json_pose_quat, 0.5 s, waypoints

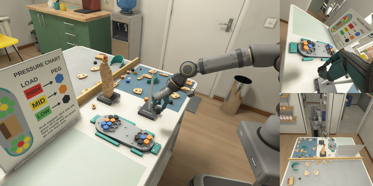R 594 10 102, -1 0 -100, 95 32 -1, 9, tips 13 25 104, 13 54 105, 6 38 53. Base. Camera 620 598 596, 9 -81 -58, -99 -15 7
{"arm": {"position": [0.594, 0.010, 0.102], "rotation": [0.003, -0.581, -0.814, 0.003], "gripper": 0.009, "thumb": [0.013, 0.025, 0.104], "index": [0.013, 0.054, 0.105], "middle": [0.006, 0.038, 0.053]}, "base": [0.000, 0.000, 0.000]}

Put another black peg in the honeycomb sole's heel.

{"arm": {"position": [0.655, 0.100, 0.078], "rotation": [-0.001, -0.641, -0.767, -0.001], "gripper": 0.000, "thumb": [0.014, 0.035, 0.101], "index": [0.015, 0.044, 0.102]}, "base": [0.000, 0.000, 0.001]}
